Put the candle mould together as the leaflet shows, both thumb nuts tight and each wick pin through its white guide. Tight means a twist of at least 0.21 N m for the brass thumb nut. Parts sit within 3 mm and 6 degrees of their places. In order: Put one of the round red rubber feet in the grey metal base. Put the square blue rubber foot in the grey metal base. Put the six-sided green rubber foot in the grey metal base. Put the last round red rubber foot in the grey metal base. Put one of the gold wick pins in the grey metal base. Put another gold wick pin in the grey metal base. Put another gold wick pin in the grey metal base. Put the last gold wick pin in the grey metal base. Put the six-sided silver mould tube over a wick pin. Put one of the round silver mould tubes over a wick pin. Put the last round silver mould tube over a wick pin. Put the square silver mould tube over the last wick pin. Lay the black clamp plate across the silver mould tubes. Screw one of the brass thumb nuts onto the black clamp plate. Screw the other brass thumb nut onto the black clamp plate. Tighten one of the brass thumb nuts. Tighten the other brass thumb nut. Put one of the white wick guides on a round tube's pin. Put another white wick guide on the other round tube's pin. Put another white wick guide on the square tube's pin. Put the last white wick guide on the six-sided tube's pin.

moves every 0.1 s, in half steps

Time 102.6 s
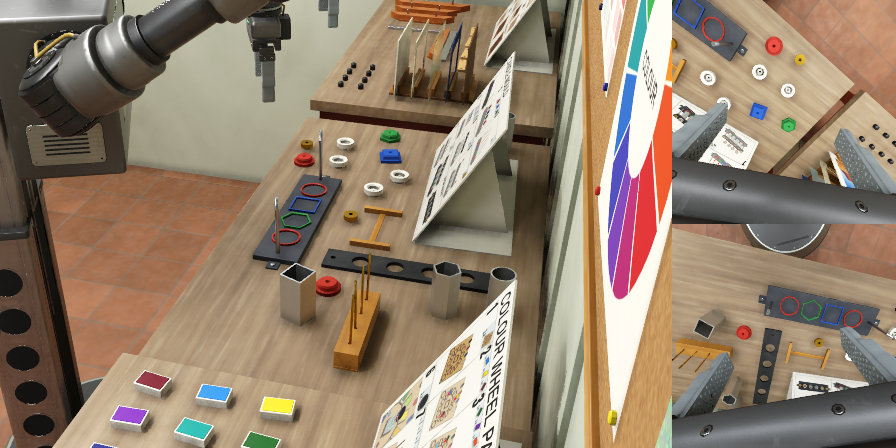C531 R469637580500600500482500598110e480566520 L495638684500600500482500598110e438567706

L500500500500500500460
R502504491500508500500e497498488 L498510499500502500460
R506512476500518500500e492494473 L495526495500508500460e497500505
R510524454500534500500e486488450 L491548490500514500460e495500505
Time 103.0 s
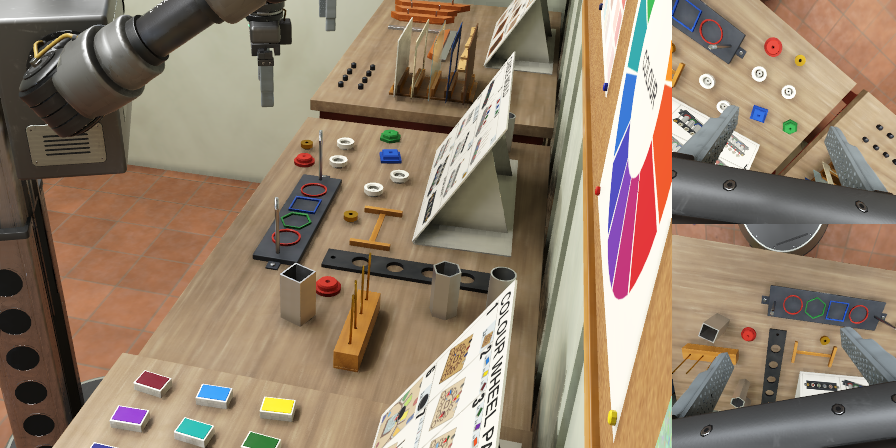C531 R469639577500600500491500600110e479566517 L494642683500600500486500599082e438567706

R512536432500552500500e478484429 L487564485500518500467e499512513
R514544417500562500500e471486419 L482588482500524500500e510536522
R517546412500568500500e476500415 L479610479500532500500e518552526
R519548412500570500500e486524415 L477624477500536500500e525562524
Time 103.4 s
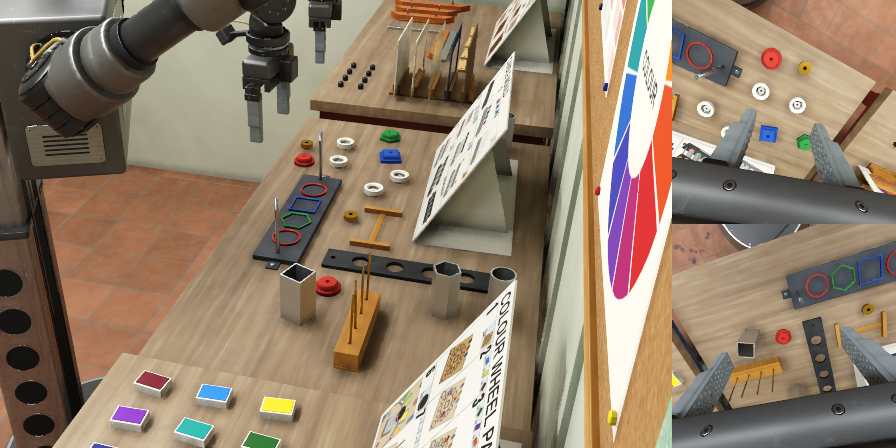C531 R473649560500600500537500593110e474564501 L490662679500600501505500600056e440573710

R521548411500570500500e485526419 L477628477499536498500e528566517
R520550409500570500500e480526421 L477628477498536499500
R516548410500568500500e482534422 L476624475498536501500e532586512
R516546410500568500500e482546422 L477620477500534500500e533592507
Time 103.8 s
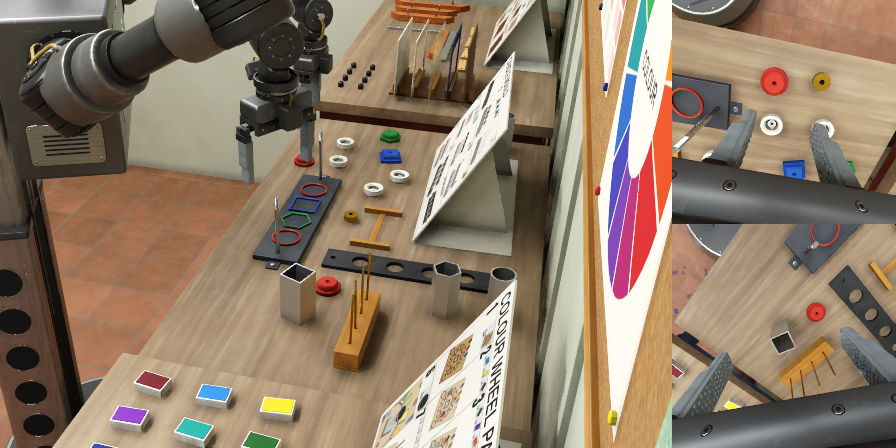C531 R477659541500600500578500563110e471570484 L485690674499600500532500595056e446589712

R517546412500568500500e480550422 L479614479499532498500e527580499
R517548412498568501500e477552425 L482594482499528498500
R516548410498570499500e472554429 L486568487500520500500
R517546412498568499500e468554432 L492538494500510500500
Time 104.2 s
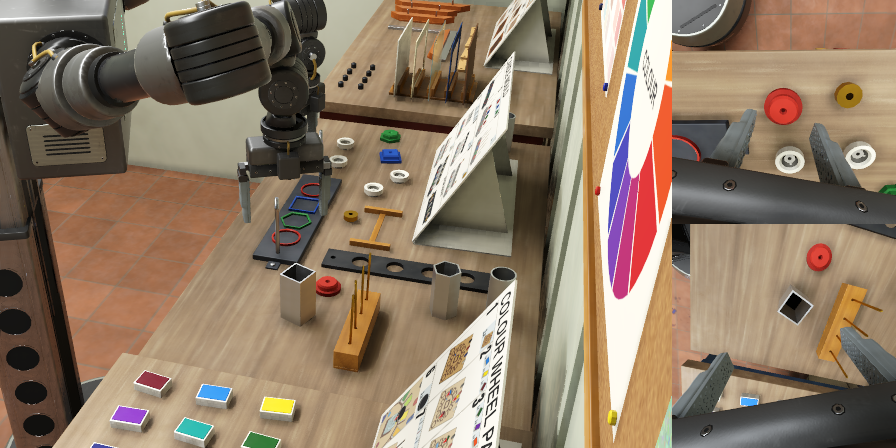C531 R480670522500600500599500516110e466582467 L482708671499600500548500588056e452603711

R516544418500562500500e464548439
R514538432500552500500e467540451
R510526454499538498500e477528469
R505514474498522499500e489518482 L500500500
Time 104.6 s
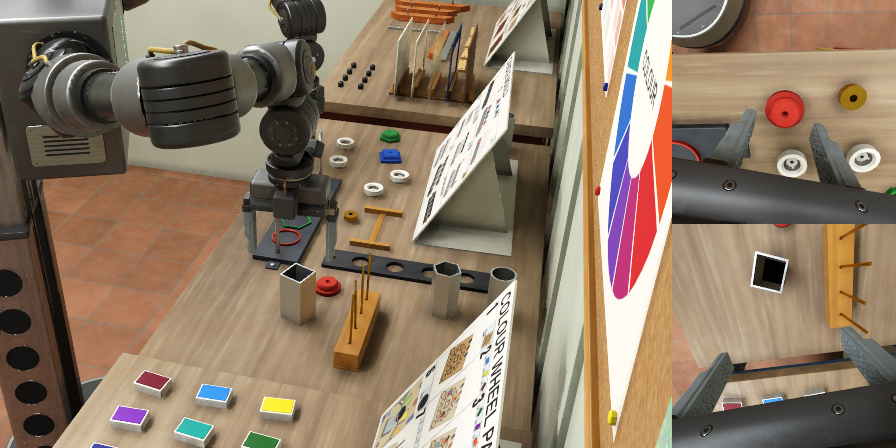C531 R483677509500600501598500481110e459591456 L482709671500600500549500587056e452604711

hold
R502498499
R500498500500500500500
R500500500
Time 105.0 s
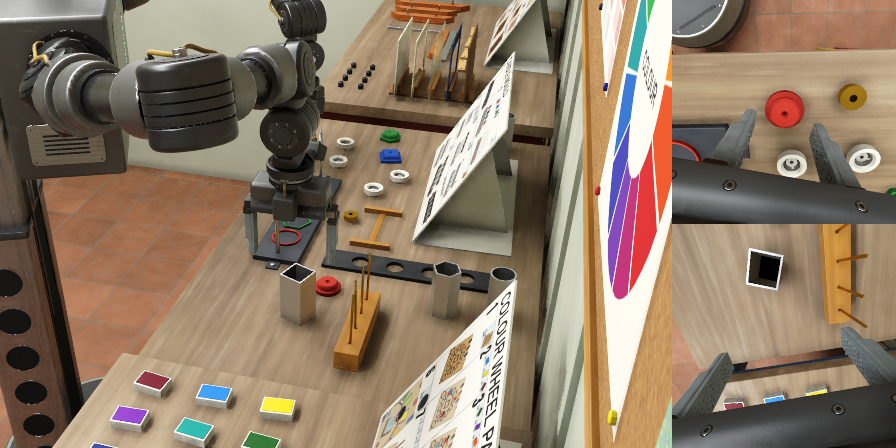C531 R483677508500600500598500480110e458592456 L482709671500600500548500587056e452604711

hold
L500510500500502500500
L501528502
L501540502e504544505
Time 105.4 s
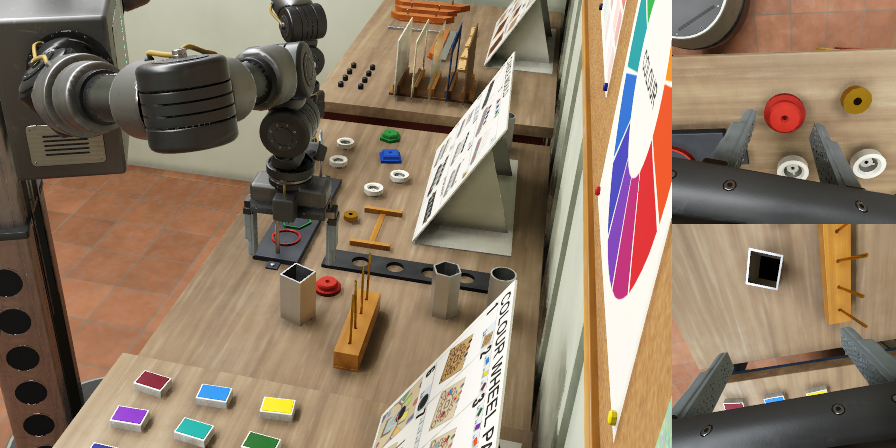C531 R483677508500600500598500480110e458592456 L482712671500600500549500587056e453606711

L501538502e500548508
L499526502
L500510500
hold
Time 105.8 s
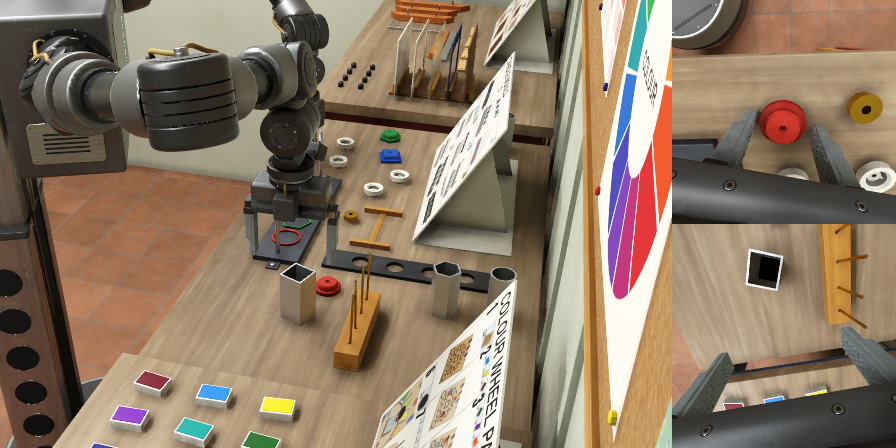C531 R483677508500600500598500480110e459592456 L482717671500600500549500587056e453613712

hold
L500500500500500500460
L500500500500500500460
L500500500500500500460
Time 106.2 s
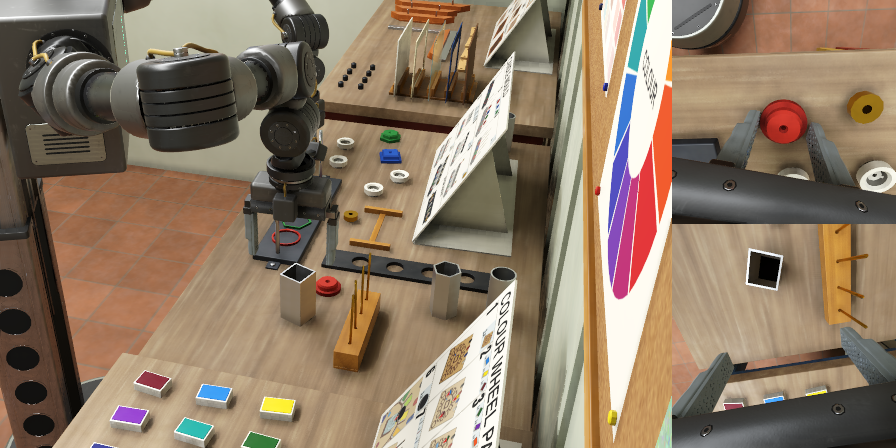C531 R483677508500600500598500480110e459592456 L482717671500600500549500587042e453613712

L500500500500500500460
L500500500500500500464
hold
hold
L499486498
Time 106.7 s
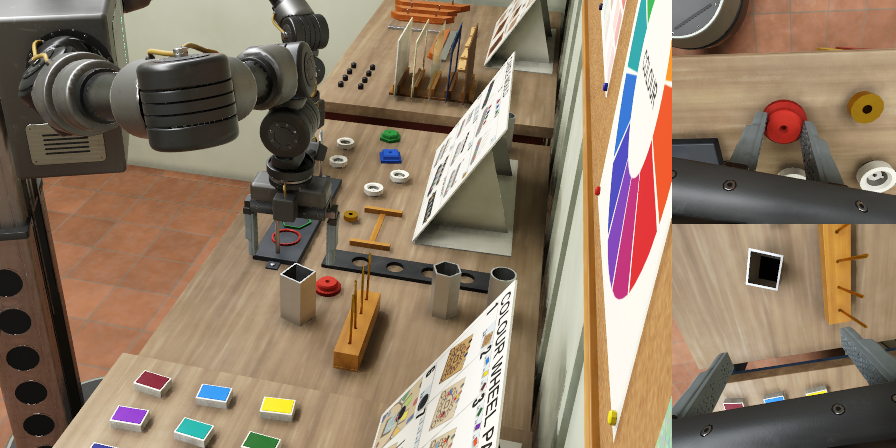C531 R483677508500600500598500480110e459592456 L482717671500600500549500587035e453613712

L499466498
L501438489500504500500
L503414474500510500500
L507394459500516500500e503424474
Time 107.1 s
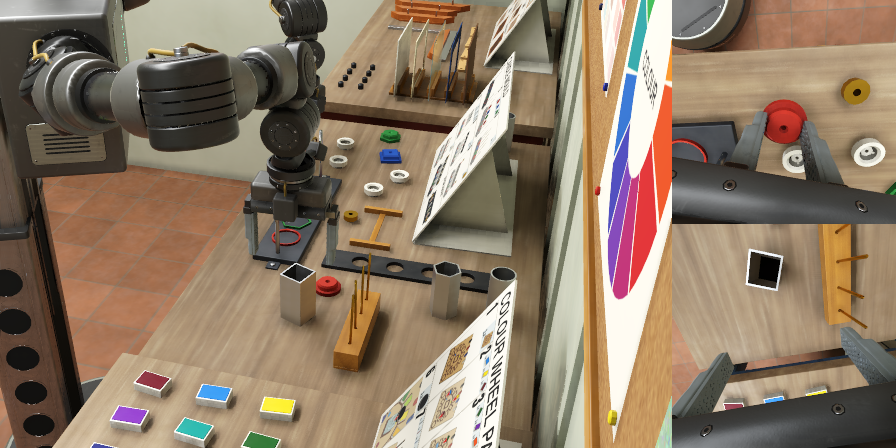C531 R483677509500600500598500480110e459592456 L483705669500600500552500585035e452605712

L508390446500520500500e506420463
L509392435500524500500e508422454
L511404430501528502500
L514426417501534502500
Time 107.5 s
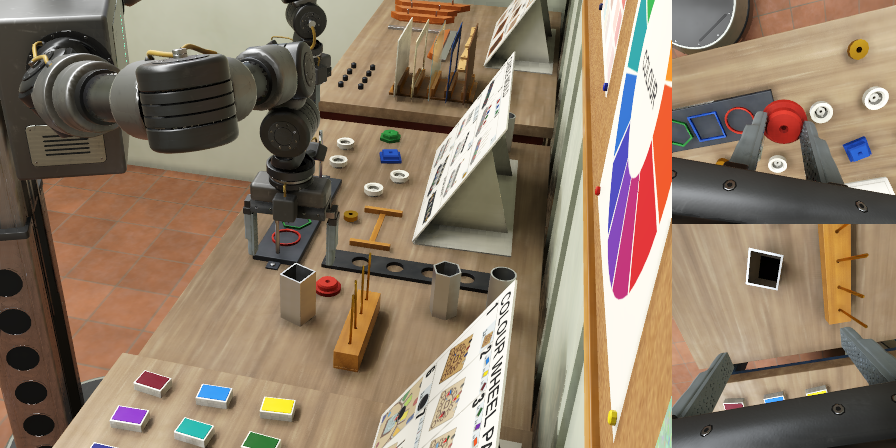C531 R483677508500600500598500480110e459592456 L485683656500600500566500575035e454589703

L517454398500540500500
L515486400500538500500
L514508417500530500500e531498427
L508538446500520500500
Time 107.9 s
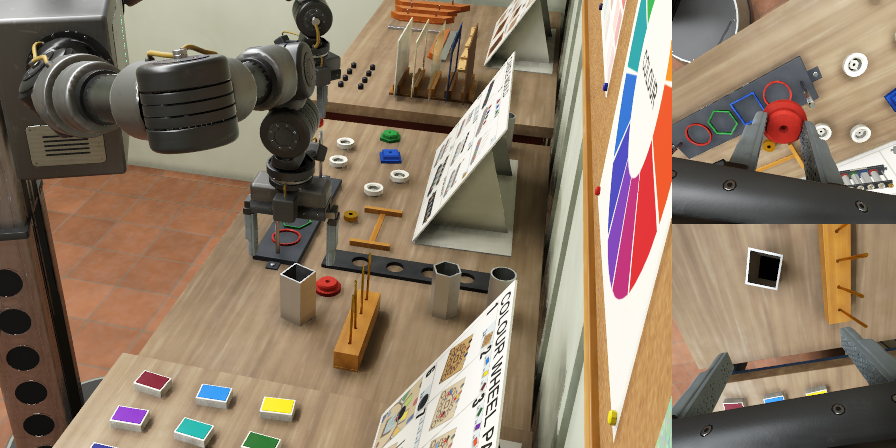C531 R483677508500600500598500480110e459592456 L488678636500600500583500555035e460585686

L503572474499512498500
L500598494
L502608499
L500596500e518566491
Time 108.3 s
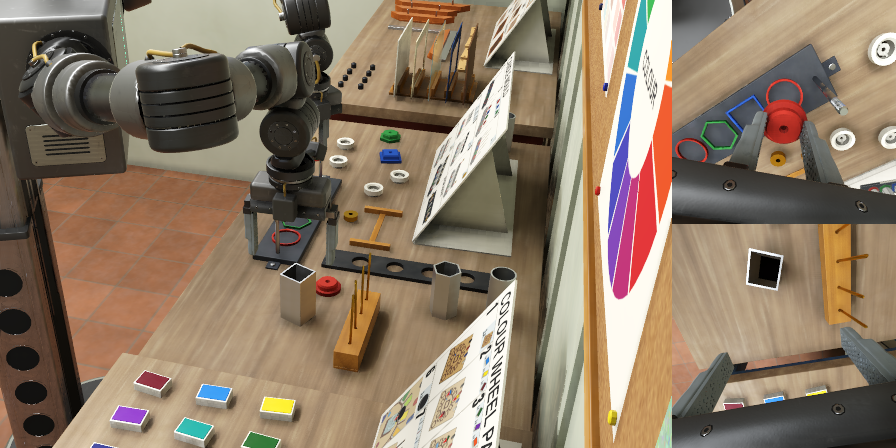C531 R483677509500600500598500480110e459592456 L489696632500600500586500551035e466598681

L500570500
L498540501
hold
hold
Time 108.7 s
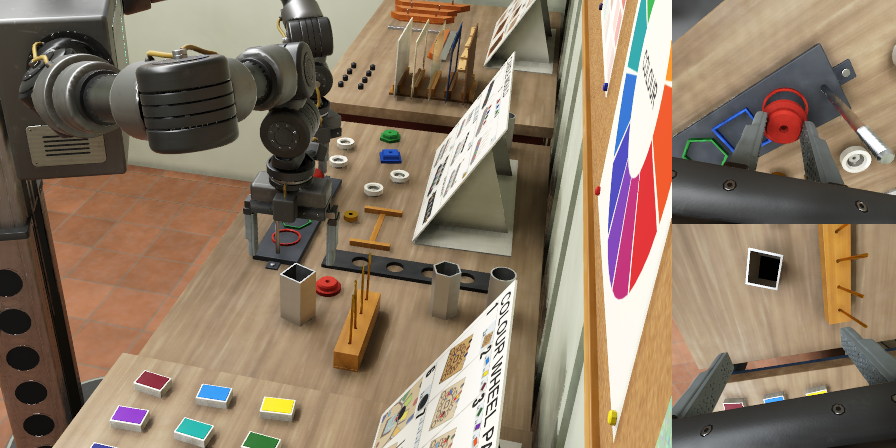C531 R483677508500600500598500480110e458592456 L488706632500600500586500551035e468605680

hold
L500502500
L502518499
L502534501
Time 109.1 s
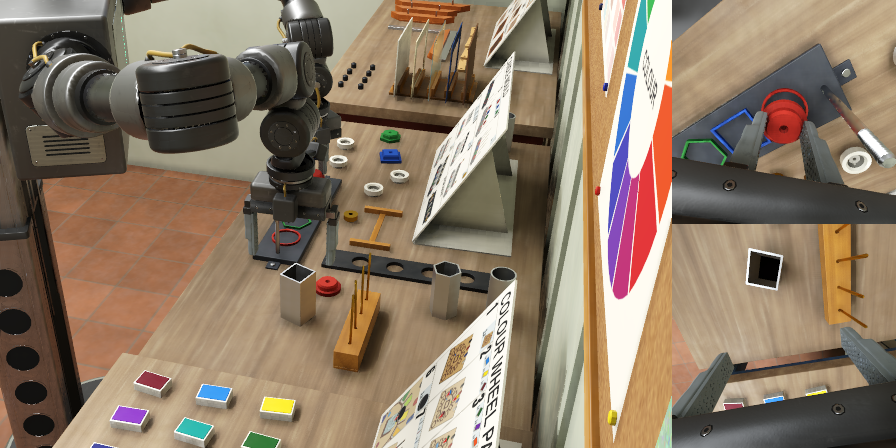C531 R483677508500600500598500480110e458592456 L489708632500600500586500551035e468606680

L501536502
L500530500
L500516500
hold
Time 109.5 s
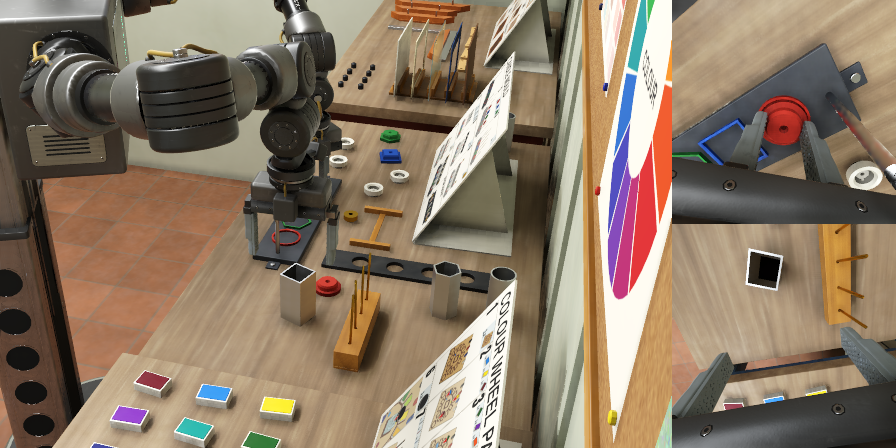C531 R483677508500600500598500480110e458592456 L489714632500600500586500551035e469611680

hold
L498502501501500502521
hold
L500500500500500500500
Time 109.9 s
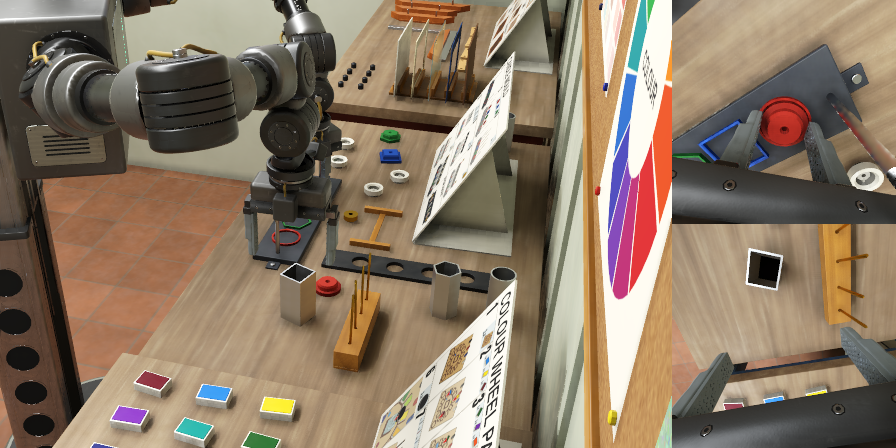C531 R483677508500600500598500480110e458592456 L489714632500600500586500551052e469611679

hold
L500488500
L500470500
L504450501
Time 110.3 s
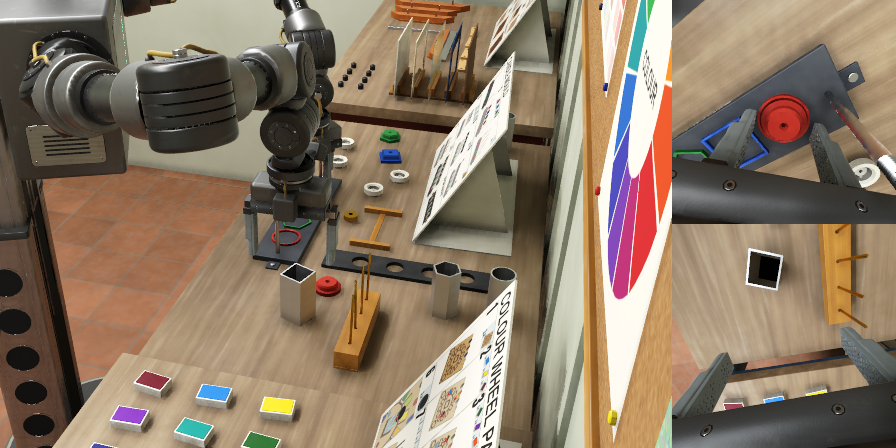C531 R483677508500600500598500480110e458592456 L489711633500600500586500551056e468609680

L510438499500504500500e492446502
L530446502500510500500
L555470503500516500500
L579496515501524502500
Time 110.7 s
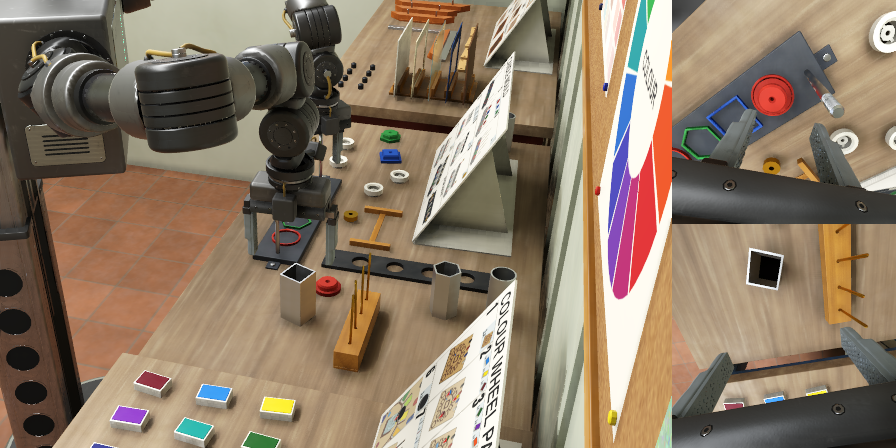C531 R483677508500600500598500480110e459592456 L495701633500600500589500545056e468601678

L597516529501534502500
L603524550500540500500
L597524570499544498500
L576522585499540498500e504536501
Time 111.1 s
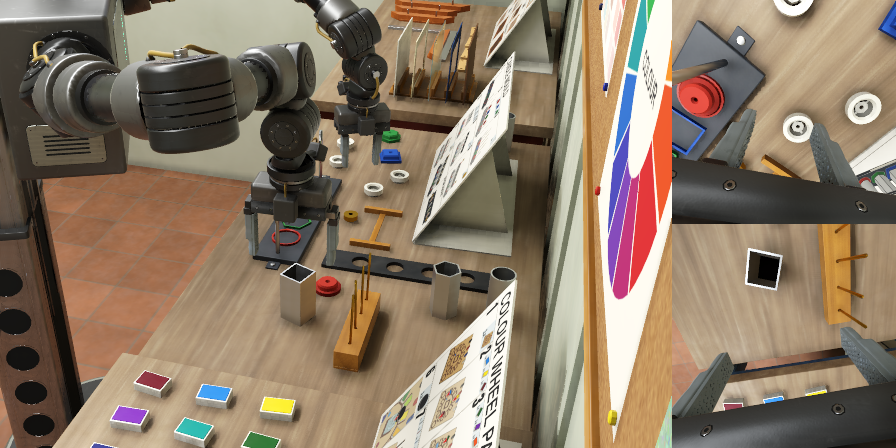C531 R483677508500600500598500480110e459592456 L516705642499600500598501518056e470606672

L558520594499536498500e502548520
L539518587501530498500e500540523
L523514566501520498500e497528518
L511508538501512498500
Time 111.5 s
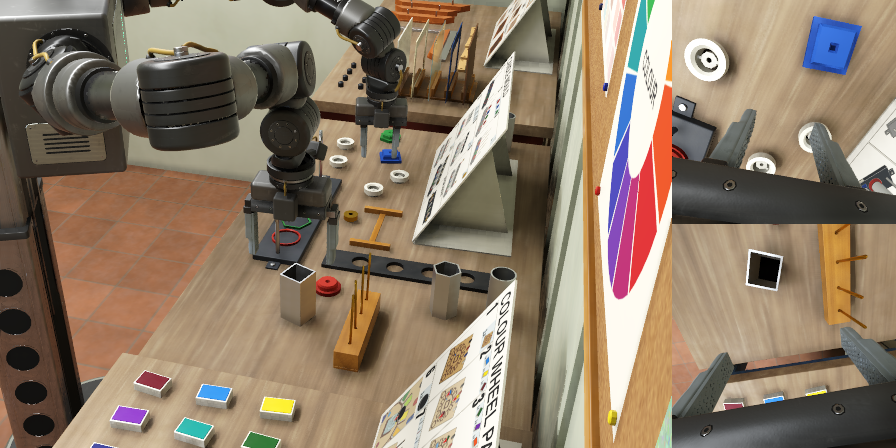C531 R483677509500600500598500480110e459592456 L525708660500600500600500497056e470614676

hold
hold
L500500500500500500500
hold
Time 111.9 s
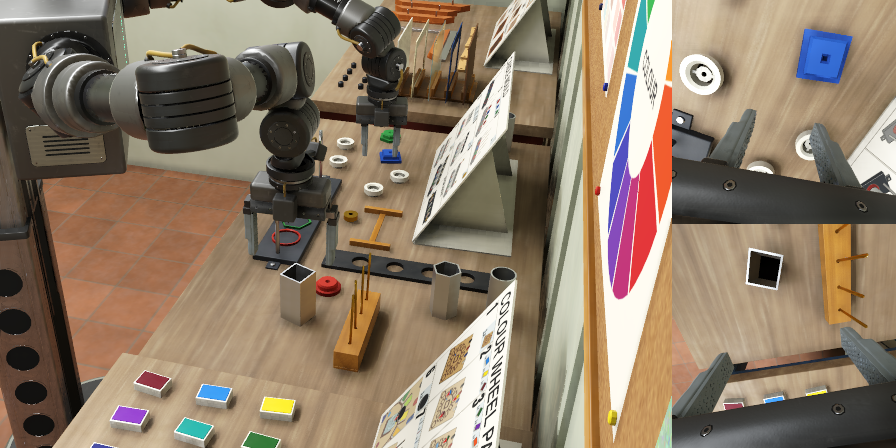C531 R483677508500600500598500480110e458592456 L525709661500600500600500495056e470614676

hold
B504500504
B516500514
B530501526
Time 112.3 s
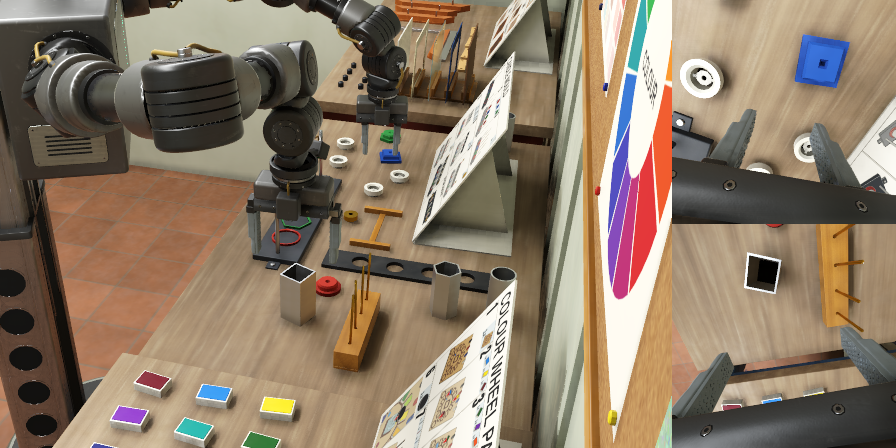C531 R486677510500600500598500481110e463592457 L526708664501600500600499496056e471614678

R510502506 L506506507 B537501532
B531501526
L501502502 B517500514
L490490493
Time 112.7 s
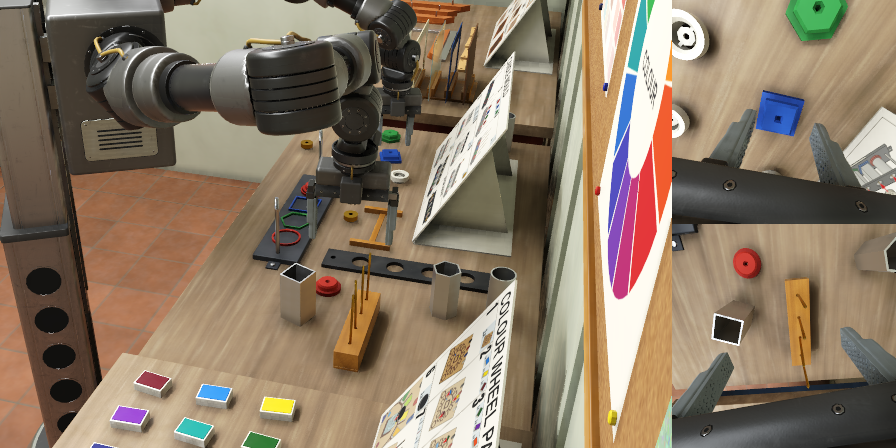C531 R507678523498600499599502489110e484592467 L535711680499600499600501504056e476614689

R476494488
L479486491
hold
hold
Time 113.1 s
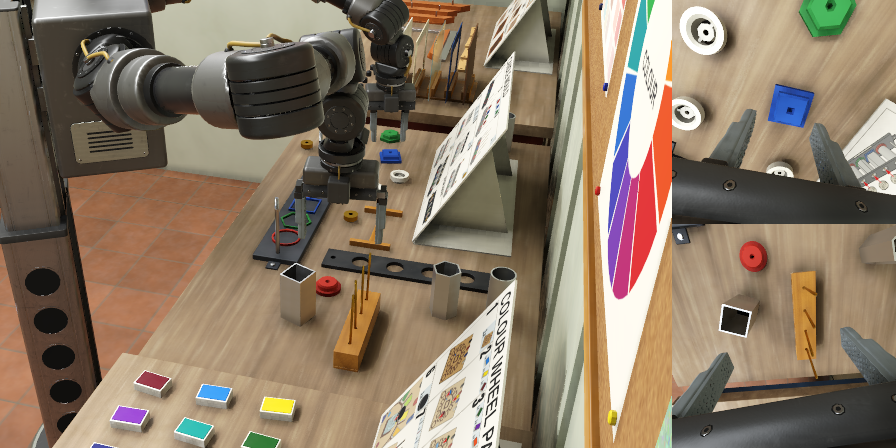C531 R501676521501600501599499488110e483592467 L530707677501600500600499503056e475614689

hold
hold
hold
hold
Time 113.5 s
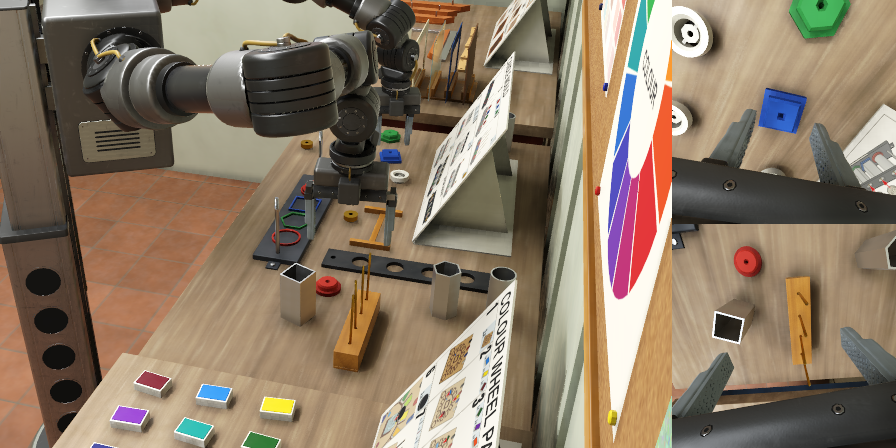C531 R505677522499600500599501489110e484592467 L533709678500600500600500503056e476614688

hold
L501502502
L500502500
hold
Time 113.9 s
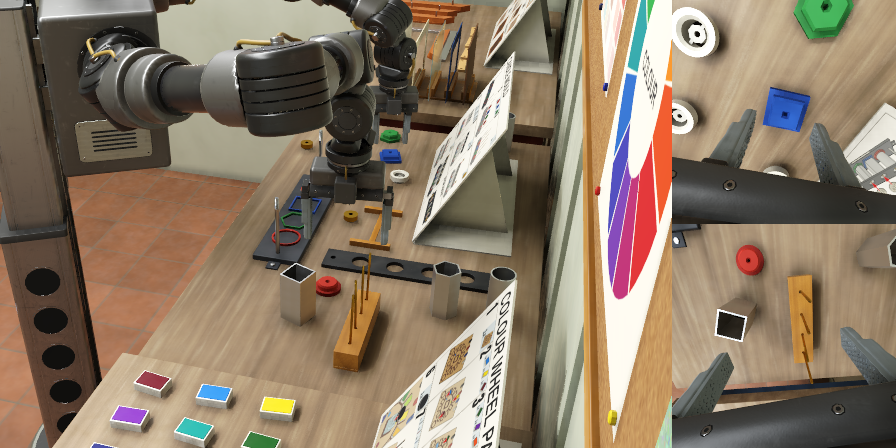C531 R504677522500600500599500488110e484592467 L532709678500600500600500503056e475614689

hold
hold
hold
hold
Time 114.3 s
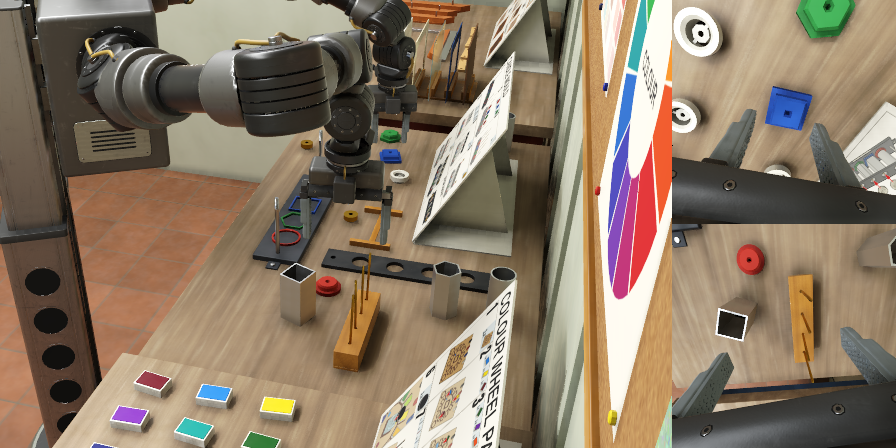C531 R504677522500600500599500489110e484592467 L532708678500600500600500503056e475614689

hold
L500500500
L500500500
hold
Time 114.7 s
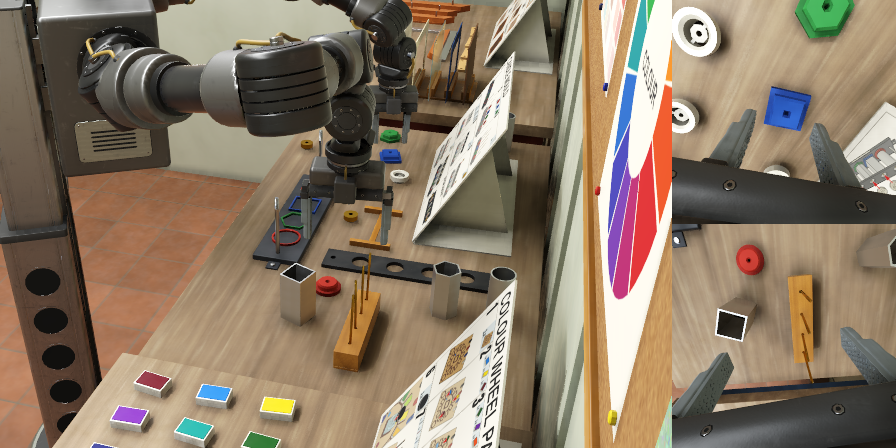C531 R504677522500600500599500489110e484592467 L532709678500600500600500503056e476614689

hold
L504520501
L506536500
L504542499500502500500
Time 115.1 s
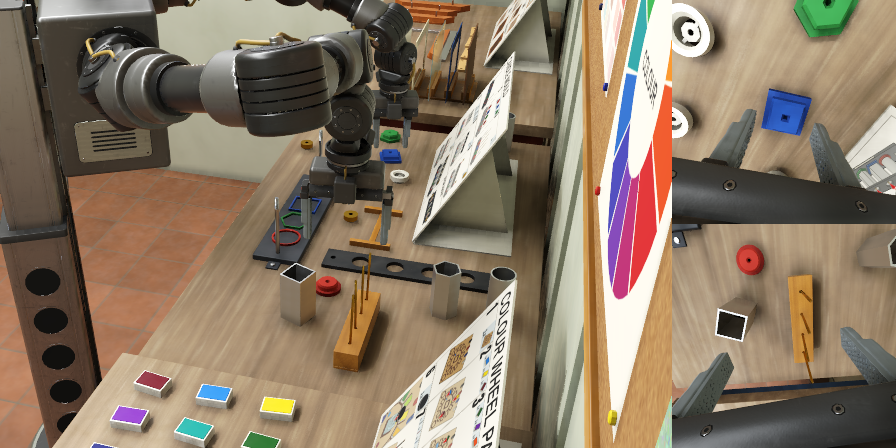C531 R504677522500600500599500489110e484592467 L533712678500600500600500503056e476617687

L502534501e502536493
L501520502
L498508501
hold
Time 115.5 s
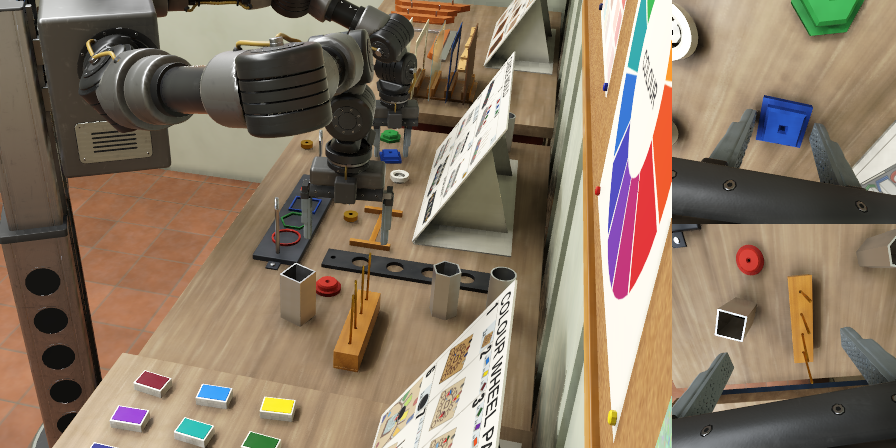C531 R504677522500600500599500489110e484592467 L533717678500600500600500502056e476622686

hold
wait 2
L500500500500500500460
L500500500500500500460
L500498500500500500460
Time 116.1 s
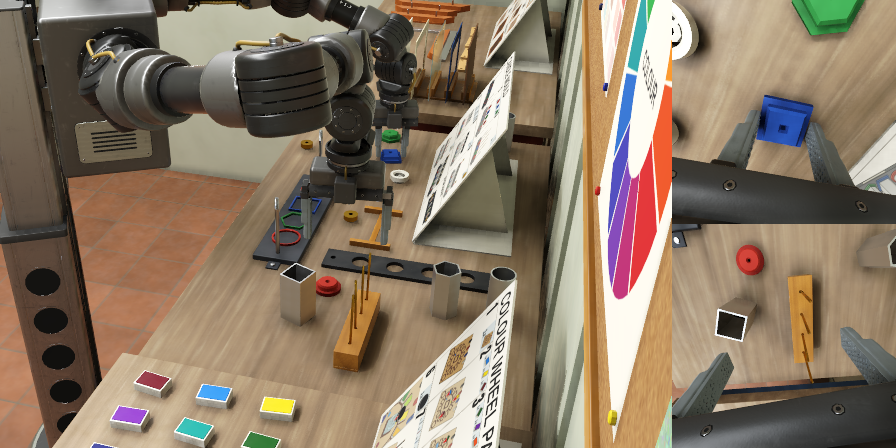C531 R504677522500600500599500489110e484592467 L533717678500600500600500503041e476622686

L498500501500500500460
L500500500
hold
L499488498
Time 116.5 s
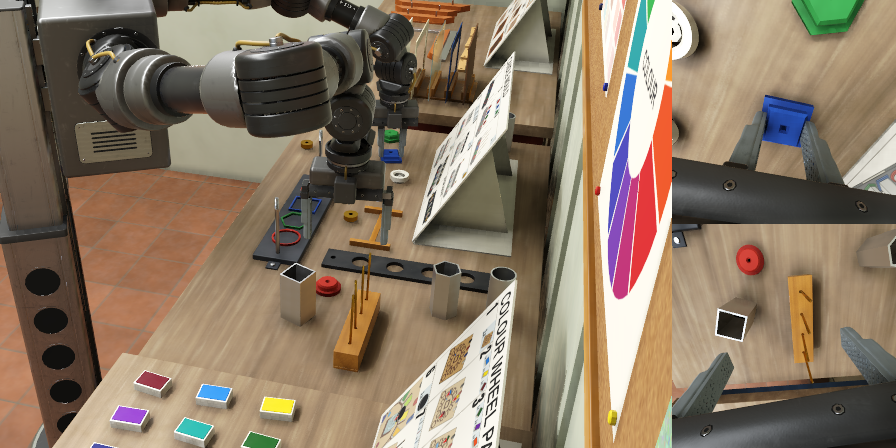C531 R504677522500600500599500489110e484592467 L533717678500600500600500503036e476622686

L498470494
L494456479500502500500
L489456453500504500500
L479464425500506500500
